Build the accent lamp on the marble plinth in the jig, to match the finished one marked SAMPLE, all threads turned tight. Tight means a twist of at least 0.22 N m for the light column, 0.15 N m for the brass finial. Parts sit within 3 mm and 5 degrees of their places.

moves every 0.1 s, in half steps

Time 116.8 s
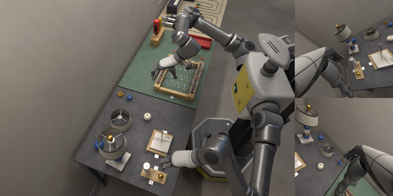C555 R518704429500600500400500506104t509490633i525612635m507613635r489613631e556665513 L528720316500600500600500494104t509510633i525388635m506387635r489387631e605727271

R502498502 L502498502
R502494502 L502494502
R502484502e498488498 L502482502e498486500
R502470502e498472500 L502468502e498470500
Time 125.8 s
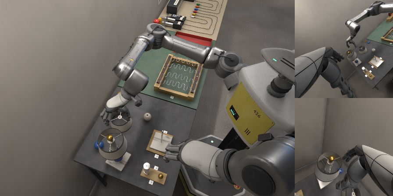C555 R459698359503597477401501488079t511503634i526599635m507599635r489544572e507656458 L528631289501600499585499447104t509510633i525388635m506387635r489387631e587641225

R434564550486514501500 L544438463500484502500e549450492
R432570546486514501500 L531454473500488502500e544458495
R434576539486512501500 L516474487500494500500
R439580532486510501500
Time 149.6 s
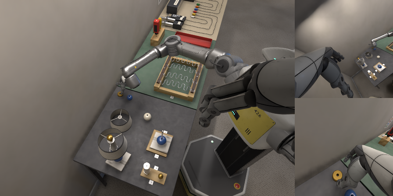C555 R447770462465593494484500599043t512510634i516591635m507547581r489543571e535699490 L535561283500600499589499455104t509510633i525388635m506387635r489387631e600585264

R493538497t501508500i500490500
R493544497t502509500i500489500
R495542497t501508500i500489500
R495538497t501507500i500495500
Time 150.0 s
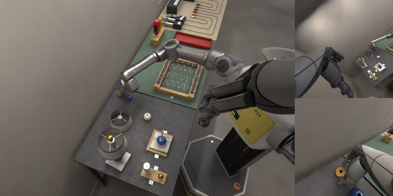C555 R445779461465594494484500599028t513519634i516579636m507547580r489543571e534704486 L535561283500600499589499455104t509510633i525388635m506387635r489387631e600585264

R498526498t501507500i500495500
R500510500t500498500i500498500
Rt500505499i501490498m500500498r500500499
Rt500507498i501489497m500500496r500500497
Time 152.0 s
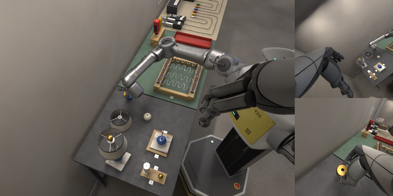C555 R460760444463593505513500599024t514521634i516574635m507548567r489546560e525695481 L535561283500600499589499455104t509510633i525388635m506387635r489387631e600585264

R562448423500536498500t502519496e441450448
R564452420500538498500t501518496e433428438
R562454421500542498500t502518496e430416424
R562458421499544496500t502518496e440430424
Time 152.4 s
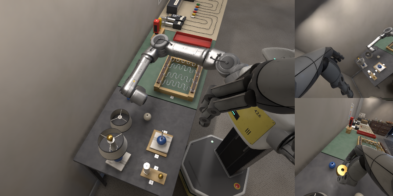C555 R474751428465593514540501592024t514521634i516574635m507548567r489546560e513681469 L535561283500600499589499455104t509510633i525388635m506387635r489387631e600585264

R562460419499544496500t502518496e447444419
R564462418501544496500t501518497e456464423
R564464418499544496500t501518497e463474426
R564468418500542498500t501518497e470476432
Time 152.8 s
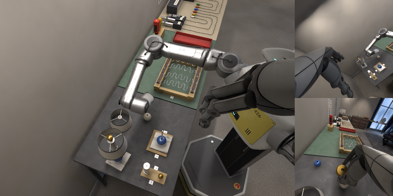C555 R487743412472593524566500575024t514521634i516574635m507548567r489546560e504672454 L535561282500600499589500455104t509510633i525388635m506387635r489387631e600585264

R565468418500538498500t501519496e472464430 Le497500496
R565468418500532498500t501519496e476452431
R568468420500528498500t501519496e480446430
R570468421498524498500t501519496e485442425 Le493504505
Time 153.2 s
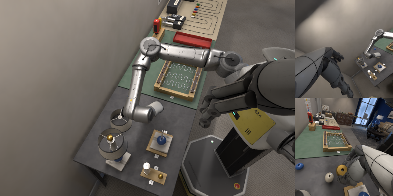C555 R501737395478593530582500557024t514521634i516574635m507548567r489546560e499663440 L535561282500600499589499455104t509510633i525388635m506387635r489387631e600585263

R571468423498522498500t501519496e490444427
R564472432498518498500t501519496e494462436
R554476445500512498500t501519496
R538486464t501518496
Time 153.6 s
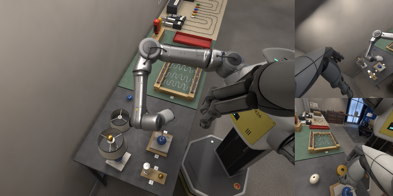C555 R513732382482593532588501547024t514521634i516574635m507548567r489546560e498654426 L535561282500600499589500455104t509510633i525388635m506387635r489387631e600585263

R517492484498504498500t501518496
R506498497498502498500t501518496
Rt501518496
R502498502t501518496
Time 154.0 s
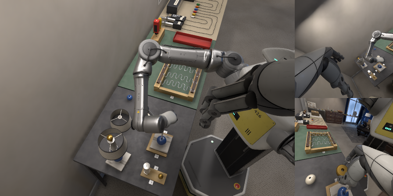C555 R517731379483593532589500546024t514521634i516574635m507548567r489546560e498654425 L535561282500600499589500455104t509510633i525388635m506387635r489387631e600585263

Rt501518497
Rt501518497
Rt501518497
Rt501519496
Rt501519496
Rt501519496
Rt501519496
Rt501519496
R502500502t501519496
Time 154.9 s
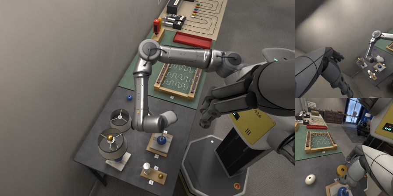C555 R517731379484593532589500545024t514521634i516574635m507548567r489546560e498654425 L535561282500600499589500455104t509510633i525388635m506387635r489387631e600585263

Rt501518496
Rt501518496
R502498502t501518496
Rt501518496
R502498500t501518496
R501500484t501518497
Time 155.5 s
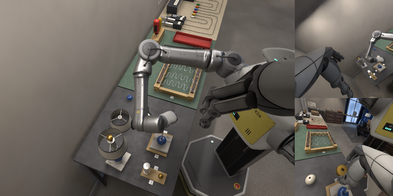C555 R517731379484593532589500546024t514521634i516574635m507548567r489546560e498655425 L535561282500600499589500455104t509510633i525388635m506387635r489387631e600585263

R499502465t501518497
R497508454t501518497
R497512452t501519496
R498512460t501519496
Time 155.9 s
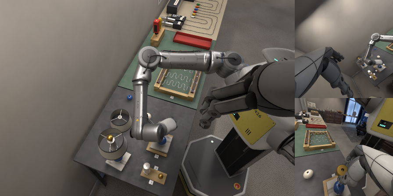C555 R516733369484593533589499545024t514521634i516574635m507548567r489546560e497657416 L535561282500600499589500455104t509510633i525388635m506387635r489387631e600585263

R501512471t501519496
R502512487t501519496
R502514498t501519496
R500518502t501519496
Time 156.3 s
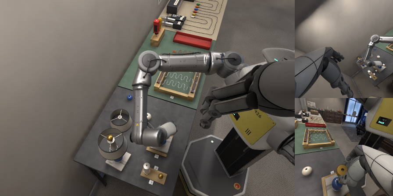C555 R516737366484593533589500545024t514521634i516574635m507548567r489546560e497660412 L535561282500600499589500455104t509510633i525388635m506387635r489387631e600585263

R502526502t501518496
R502536502498500500500t501518496
R502546502t501518496
R502560502t501518496
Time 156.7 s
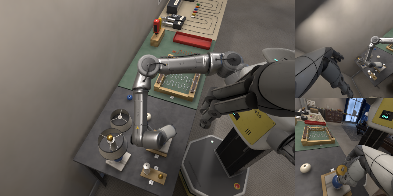C555 R516745366484593532589500545024t514521634i516574635m507548567r489546560e497664411 L535561282500600499589500455104t509510633i525388635m506387635r489387631e600585263

R502572502t501518496
R502572502t501518497
R502564502t501518497
R502548502t500518497
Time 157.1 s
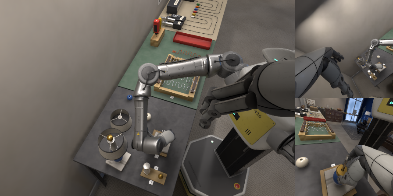C555 R516761366484593532589500545024t514521634i516574635m507548567r489546560e497674408 L535561282500600499589500455104t509510633i525388635m506387635r489387631e600585263

R502530502t501519496
R502514502t501519496
Rt500519496
Rt500518497
Rt500518497
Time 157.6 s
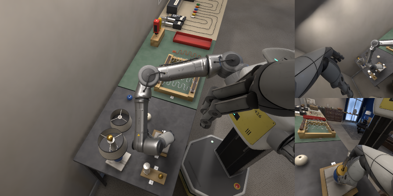C555 R516763366483593532589500545024t514521634i516574635m507548567r489546560e498677408 L535561282500600499589500455104t509510633i525388635m506387635r489387631e600585263

Rt500514498i502487497
Rt500505499i501496499
Rt500499500i500501500
hold
R500500502500502500500t500499500
Ri500501500
R502498502500502500500t500497500i500503500
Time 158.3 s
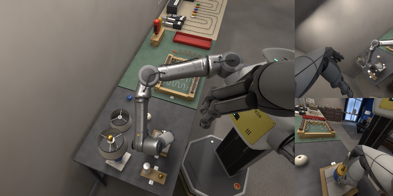C555 R516763366484593532589500545028t513519634i516576635m507548567r489546560e498677408 L535561282500600499589500455104t509510633i525388635m506387635r489387631e600585263

R502498502t499494500i500509500m500499504r500499503
R502494502t499492500i500512500m500499506r500499506
R504470497500498500500t499493500i500511500m500500506r500499506
R507446493500496500500i500506500m500500507r500499506
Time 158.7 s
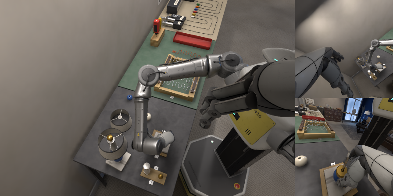C555 R516761366484593532589500545041t512511634i516588636m507547573r489545566e498676408 L535561282500600499589500455104t509510633i525388635m506387635r489387631e600585263

R506436491t500499500m500500506r500499505
R507442493t500501500m500499505e499460496
R505464495r500499502e498474492
R502486500m500500501e499494494
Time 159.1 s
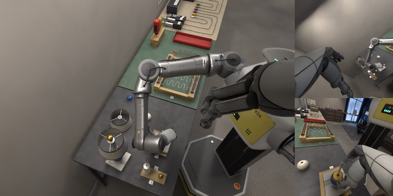C555 R517750364483593532589501546042t512510634i516591636m507547580r489544571e497668408 L535561282500600499589500455104t509510633i525388635m506387635r489387631e600585264

hold
hold
R502500502
hold
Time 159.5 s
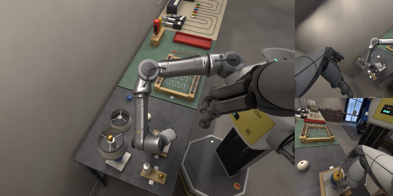C555 R517750364484593532589500546042t512511634i516591636m507547580r489543571e497668408 L535561282500600499589500455104t509510633i525388635m506387635r489387631e600585264

Ri501501500m500500501
Rt499495501i502507501m499501513
Rt498488501i505514501m498511534
Rt497483499i506515500m499541549
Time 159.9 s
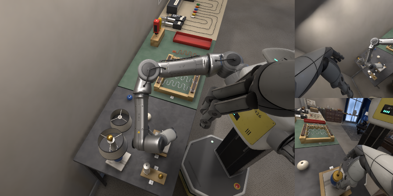C555 R517750364484593532589500546059t510502635i520602637m505552606r489543571e497668408 L535561282500600499589500455104t509510633i525388635m506387635r489387631e600585264

Rt498485498i507513499m501556540
Ri505508498m502546517
Rm501528502
Rm500513500
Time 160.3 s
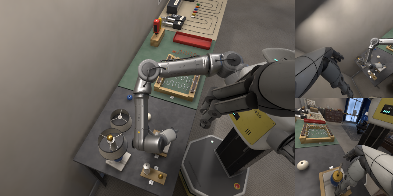C555 R517750364484593532589500546102t509490633i525608636m507609635r489543571e497668408 L535561282500600499589500455104t509510633i525388635m506387635r489387631e600585264

Rm500507500
R499480504502504502500t501505501i500501499m500492500
R491450508505510503500t501509501i500498499m500488500
R487430525507514503500t502511500i500495499m500489500
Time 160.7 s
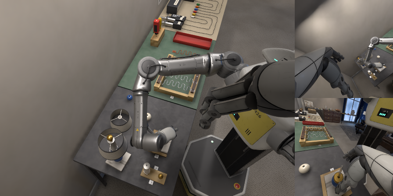C555 R516745365484593534590500543094t509495634i525606637m506604635r489543571e497665409 L535561282500600499589500455104t509510633i525388635m506387635r489387631e600585264

R482430554509518504500t502510500i500494499
R484454583509518502500t501503500i500493499m500495500
R487496602509516502500t501503500i500496500
R489528608508512500500t500503500i500496500
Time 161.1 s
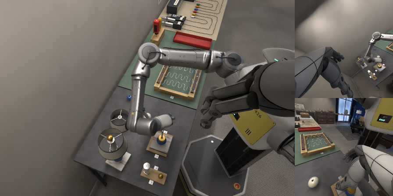C555 R512737383486590542595501530077t511504634i525598635m506597635r489543571e497658424 L535561282500600499589500455104t509510633i525388635m506387635r489387631e600585263

R488544606506512501500t500506500i500499500m500498500
R482554595506512501500t500501500m500499500
R471566583508514500500t500503500i500499500m500498500
R460576565509518502500t500499500m501500500
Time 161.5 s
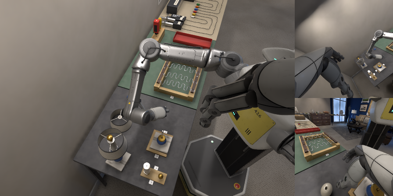C555 R506750402491588547598499521072t512508634i525596635m506595635r489543571e499663439 L535561283500600499589500455104t509510633i525388635m506387635r489387631e600585264

R448586545509522502500m500501500
R444582525509520502500m500501500
R451568510506516501500
R468546502502510502500
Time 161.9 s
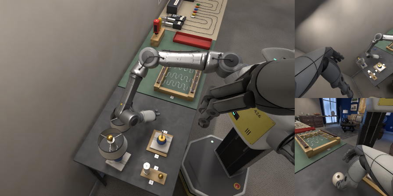C555 R495766408498585553600498506073t511507634i525596636m507596635r489543571e499675438 L534561282500600499589499455104t509510633i525388635m506387635r489387631e600585264

R487520498501504504500
hold
hold
hold
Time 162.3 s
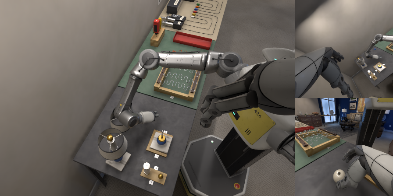C555 R495767408497585553600500506073t511507634i525596636m507596635r489543571e499677437 L535561282500600499589500455104t509510633i525388635m506387635r489387631e600585264

hold
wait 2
R502498500
hold
hold
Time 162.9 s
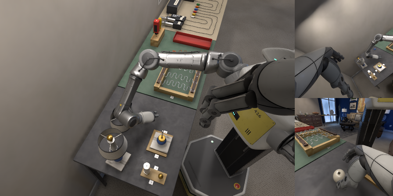C555 R494767407497585553600500506073t511507634i525596636m507596635r489543571e499677437 L535561282500600499589500455104t509510633i525388635m506387635r489387631e600585264

R501516504t500503500i500497500m500497500e498510488
R500534510t501506500i500494500m500493500
R500542512t502509500i500491500m500490500
R500542512t502511500i500490500m500489500
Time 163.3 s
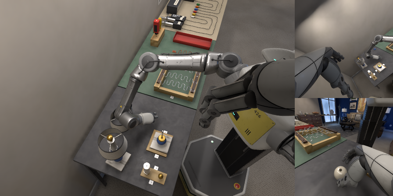C555 R494775409497585553600500506057t513514634i525588636m507587635r489543571e499680435 L535561282500600499589499455104t509510633i525388635m506387635r489387631e600585264

R502538512500502500500t502511500i500489500m500489500
R502532510t502510500i500489500m500493500
R501518506t500499500i500495500m500495500
Rt500502499i500499499m500497499
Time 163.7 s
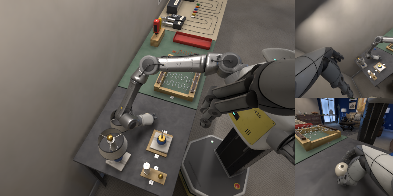C555 R494780411498585553600500505046t513518634i526580636m507581636r489543571e500685435 L535561282500600499589500455104t509510633i525388635m506387635r489387631e600585264

R500502502498498500500t501511498i499495499m500494498r500501498
R500502502t502521496i499491498m500491497r500500497
Rt502523496i499489498m500490497r500500497
Rt502522496i499489498m500489497r500500497
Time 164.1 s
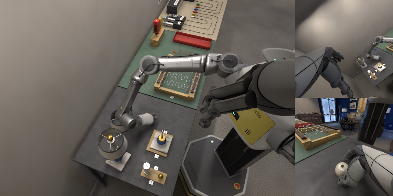C555 R494780411498585553600499505044t513519634i526579635m507580635r489543569e500685435 L535561282500600499589500455104t509510633i525388635m506387635r489387631e600585264

Rt502522496r500500497
Rt502522496r500500497
Rt502522496r500500497
Rt502522496r500501497
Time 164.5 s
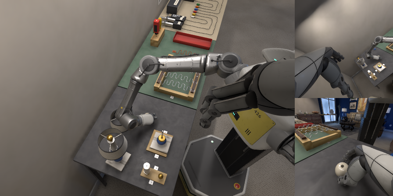C555 R494780411497585553600500505044t513519634i526579635m507580635r489544564e500685435 L535561282500600499589500455104t509510633i525388635m506387635r489387631e600585264

R502496502t502522495r500501497
R504474499500498500500t502522495
R507446497500492500500t502522496r500501498
R519424484500478500500t502522496i498489498
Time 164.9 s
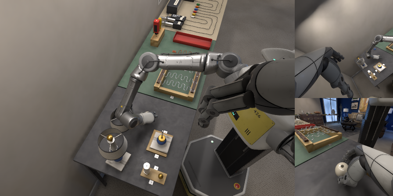C555 R495773410495585552599500510044t513520634i526579635m507580635r489545561e499681436 L534561283500600499589499455104t509510633i525388635m506387635r489387631e600585264

R536414475502464500500t502522496r500501499
R544412463502456500500t502522495r499501499
R546414456502454500500t502522495
R546418452502464498500t502522495
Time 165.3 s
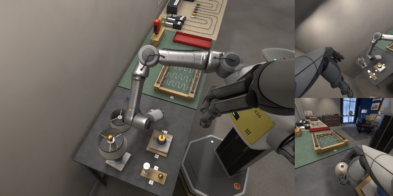C555 R503755402478585548591501541044t514520634i526579635m507580635r488546560e498668433 L535561282500600499589500455104t509510633i525388635m506387635r489387631e600585264

R541420449502476498500t502522496e495452454
R538422444502486498500t502522496
R537422440502492500500t502522495
R536426436500500500500t503522495
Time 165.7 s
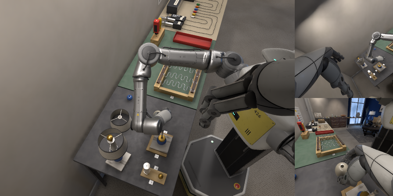C555 R510741392474585546587500549044t513520634i526579635m507580635r488546560e498658424 L535561282500600499589499455104t509510633i525388635m506387635r489387631e600585264

R534432436500504500500t503522495e503450442
R528446446500506498500t503522495e505452444
R522458457500506498500t503522496
R512478477t503522496
